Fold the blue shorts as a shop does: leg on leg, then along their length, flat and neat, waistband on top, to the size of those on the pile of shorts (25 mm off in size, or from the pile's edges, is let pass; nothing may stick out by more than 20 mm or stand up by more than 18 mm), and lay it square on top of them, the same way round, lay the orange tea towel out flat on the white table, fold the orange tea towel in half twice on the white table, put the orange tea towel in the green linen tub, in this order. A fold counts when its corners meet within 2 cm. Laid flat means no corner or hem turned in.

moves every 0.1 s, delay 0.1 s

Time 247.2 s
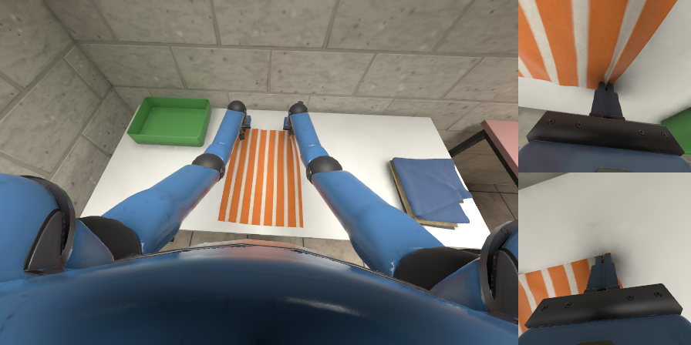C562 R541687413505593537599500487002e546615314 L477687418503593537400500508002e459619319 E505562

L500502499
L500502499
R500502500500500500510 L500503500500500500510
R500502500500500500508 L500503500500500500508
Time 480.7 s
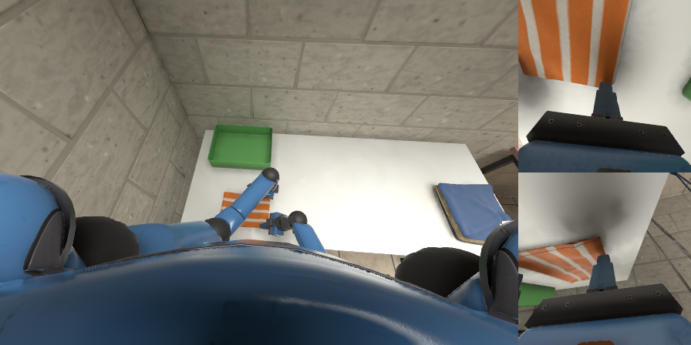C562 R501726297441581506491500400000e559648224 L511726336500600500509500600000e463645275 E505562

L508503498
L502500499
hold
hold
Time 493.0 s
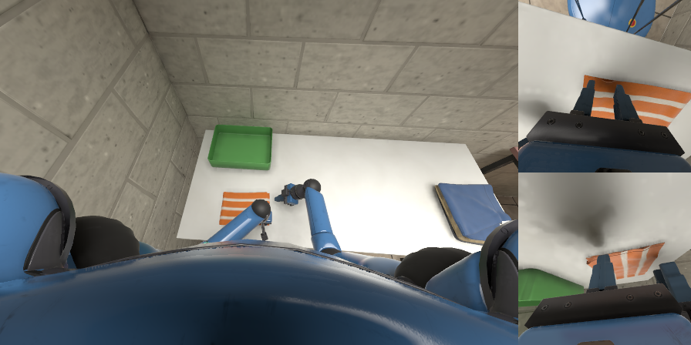C562 R519725332442581505491500400000e553649253 L500725301500600500400500500036e441650249 E505562

R473506504 L500510497500498500500
R477506503 L500510498
R486503502500500500500 L500506499
hold
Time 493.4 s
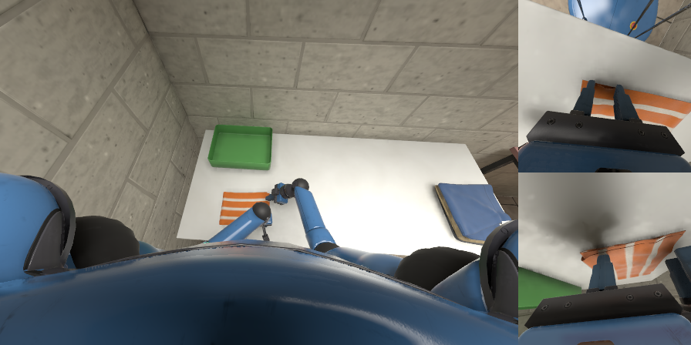C562 R508728334442582505491500400000e551649257 L500729300500600500400500497036e442650249 E505562

hold
hold
hold
L500500500
R500502500 L500502500
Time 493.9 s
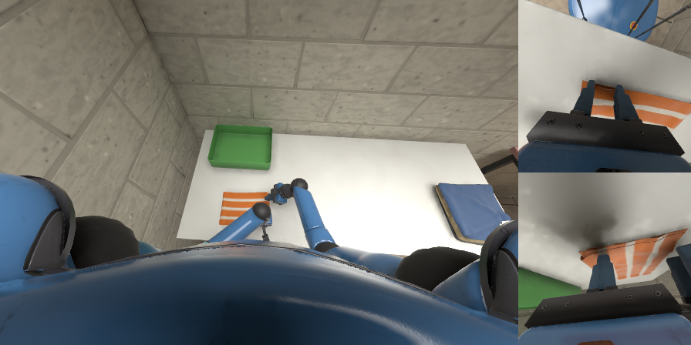C562 R508728334442582505491500400000e551649258 L500729300500600500400500497036e441650249 E505562

R500504500 L500504501
R500505500 L500505501
R500504500500500499500 L500506500
R500504501 L500505500
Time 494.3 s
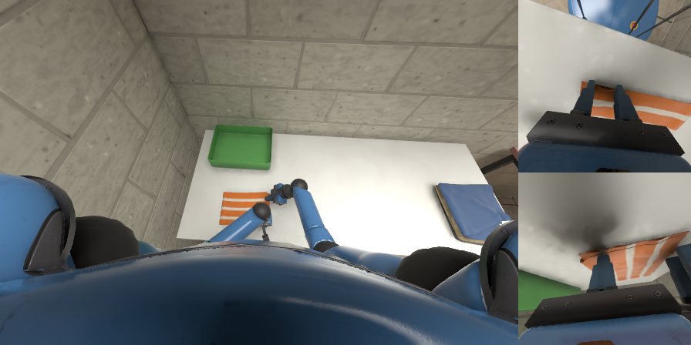C562 R508730334442582505491500400000e551649258 L500731300500600500400500497036e442650250 E505562

R499504500 L500504501
R499502500
hold
L500500500
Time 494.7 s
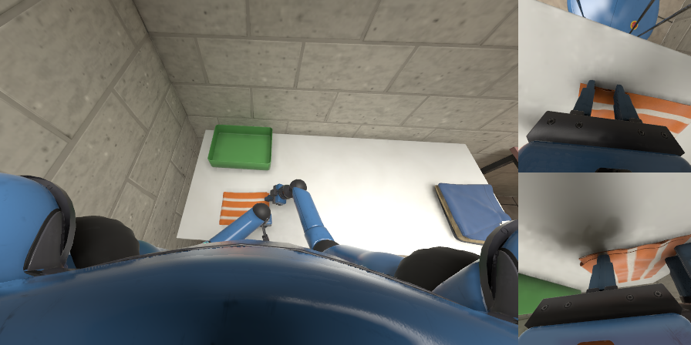C562 R508731334443582505491500400000e550648259 L500733300500600500400500497036e443650250 E505562

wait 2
L500501500
L500502500
L500502500
L500502500
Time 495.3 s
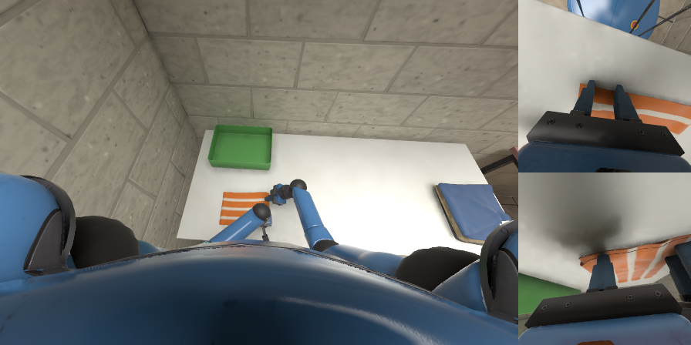C562 R508731334443582505491500400000e551649259 L500733300500600500400500497036e443650250 E505562

hold
L499502499500500500493
L498502499
L497502500500500500490
L496502499499500501490
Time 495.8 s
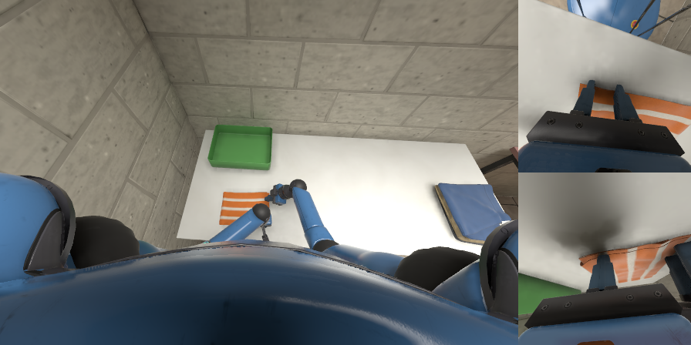C562 R508731334443582505491500400000e550648259 L500733300500600501400500497036e442650250 E505562

R500500500 L495502499499500501490
L495502499500500500490
L495502499500500500490
L496503499500500500493
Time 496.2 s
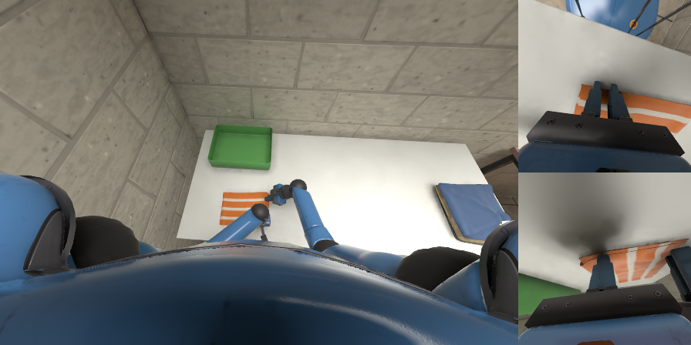C562 R508731334443582505491500400000e550648259 L498733300500600501400500497017e442650250 E505562

L495503499499499500492
L495503499499499501495
L495503499
hold
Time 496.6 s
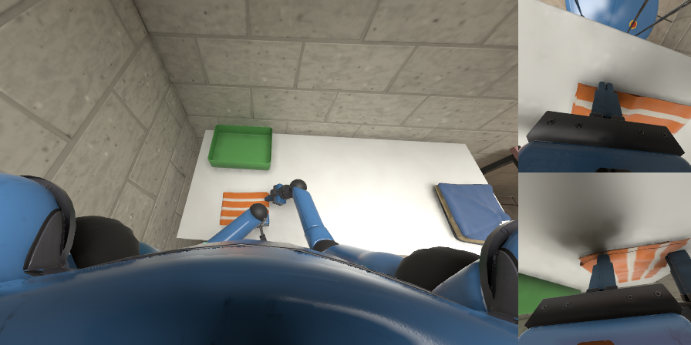C562 R508731334443582505491500400000e550648259 L497733300500600500400500496002e441650249 E505562

hold
L498504499
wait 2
R503497500 L497491500499501500511
R505494500499500500500 L497480501499502500509
R504495500 L499481504500508498500
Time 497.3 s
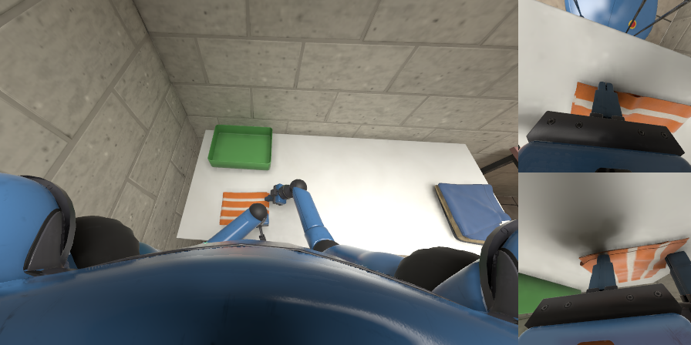C562 R508731334443582505491500400000e551649259 L496732300500600500400500497001e440650248 E505562

R502498499 L498488505501514496508
R501499498 L495492506501517495500
R501499498 L494493508501517494500
R501499497 L494495509502517494500
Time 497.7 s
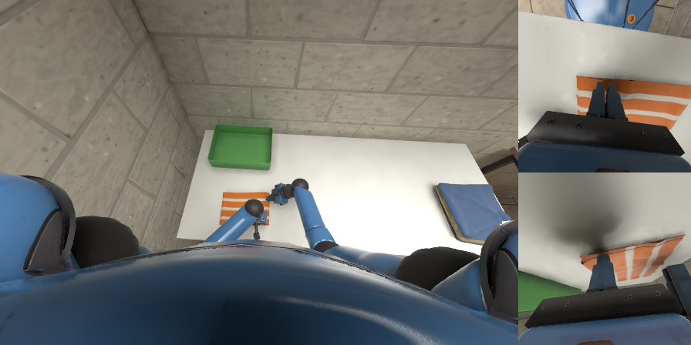C562 R510729333443582505491500400000e551649258 L495726302505600500401505515008e439649245 E505562

R501500497 L494496509502517495500
R500500497 L495497510501517495500
R500499497 L496497510501517495492
R500500497 L497498510502517494500
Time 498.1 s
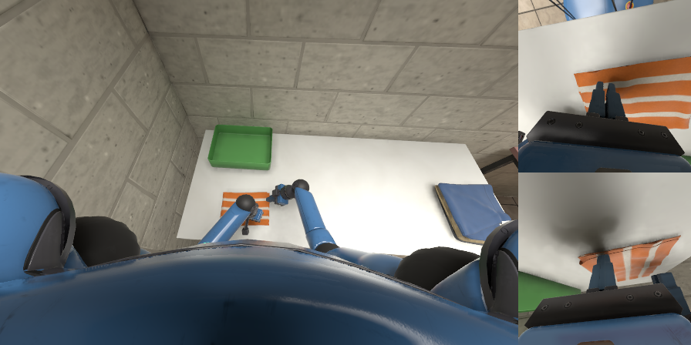C562 R510729332443582505491500400000e551649257 L493724306514599499410513540008e439649243 E505562

R500500498 L499499510503517494500
R499500498 L500500511504517494500
R499500497 L501500511505516494500
R500500497 L502500511505516493500
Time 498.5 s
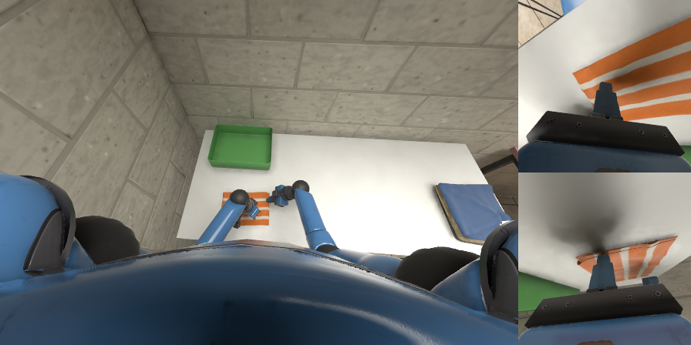C562 R510729331443582505491500400000e551649255 L492723311523597499425519563000e440649244 E505562

R500500498 L502499511505516493500
R499500498 L502499512506516493500
R499500497 L502500512506516493500
L502500512505516494500
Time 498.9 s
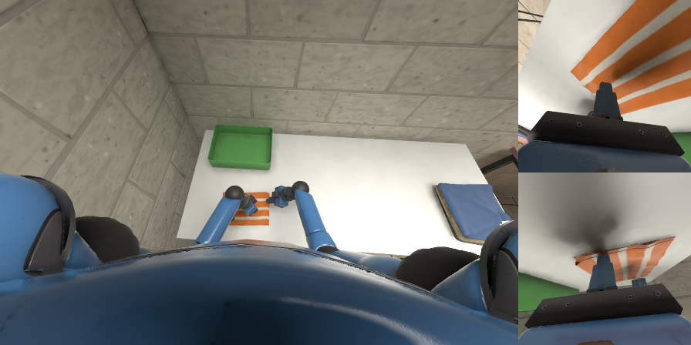C562 R510729330443582505491500400000e551649254 L493723316534594499445520581000e442650245 E505562

R499501498 L503500513505516494500
R499501498 L503500514505516493500
L503500515506516493500
R499500499 L504500517507515493500
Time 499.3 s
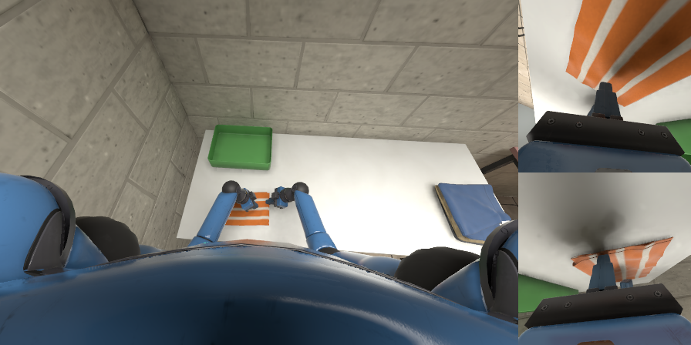C562 R509730329443582505491500400000e551649254 L494723322543590497469518593000e445650251 E505562

R498500498 L507501518508515493500
R498501498 L511503519508515494500
L514505521508514494500
R498501499 L516506519508512494500
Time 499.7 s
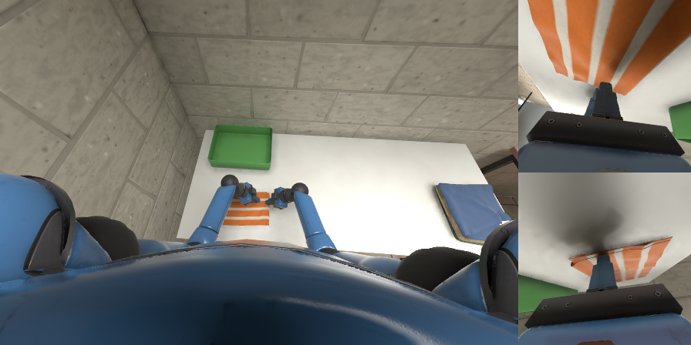C562 R509730328443582505491500400000e551649253 L498724330551586496494509599000e447650259 E505562

R498502500 L517507515506510495500
R498502500 L518509511503506497500
R499501500 L517509507
R500501499 L511506503501500500500
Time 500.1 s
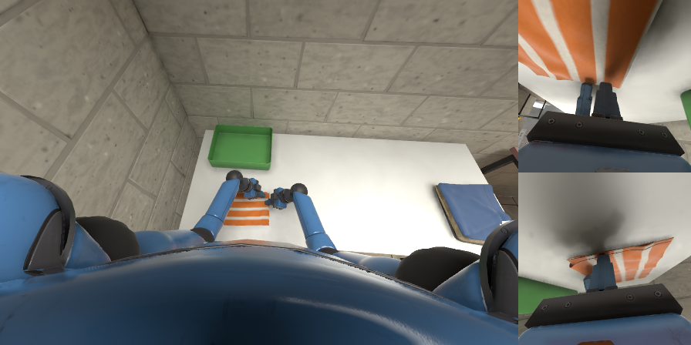C562 R508731328443582505491500400000e551649253 L505727337557582495509500600000e450648270 E505562

hold
hold
hold
hold
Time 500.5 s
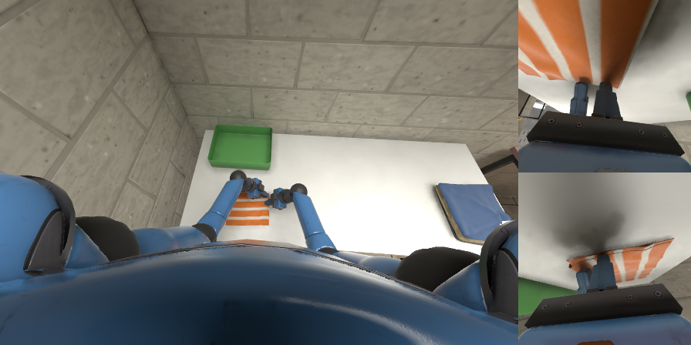C562 R508731328443582505491500400000e551649253 L508729338557582495509499600000e452648272 E505562

hold
R499501500
R498501500
R498501500
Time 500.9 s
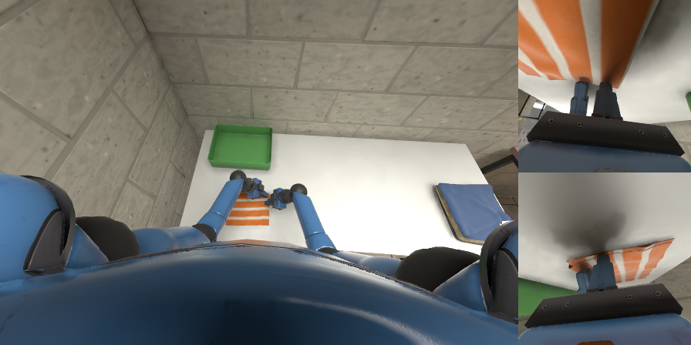C562 R508731328443582505491500400000e551649253 L508729338557582495509500600000e452648272 E505562

R499502500
R499503500
hold
hold
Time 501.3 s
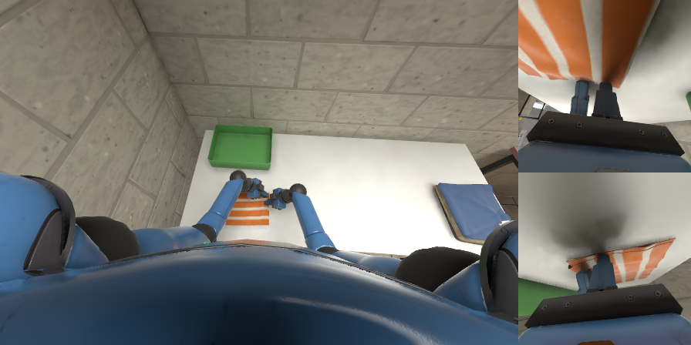C562 R507732329443582505491500400000e551649254 L508729338557582495509499600000e452648272 E505562

hold
R500502500
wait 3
L501500503
L502501507
L502501510499500500500
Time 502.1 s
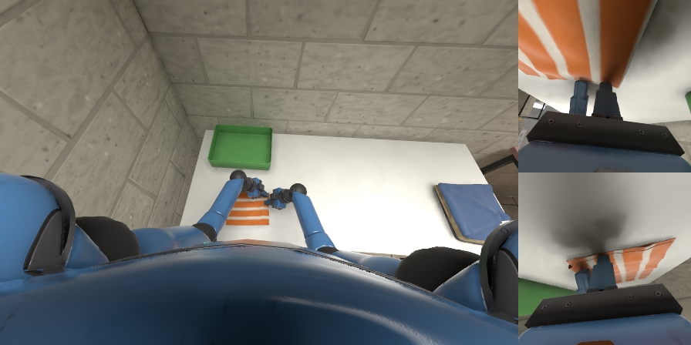C562 R507732329443582505491500400000e551649254 L508729339557582495509499600000e452648272 E505562

L502501512
L502502513
L502502512
L501502511
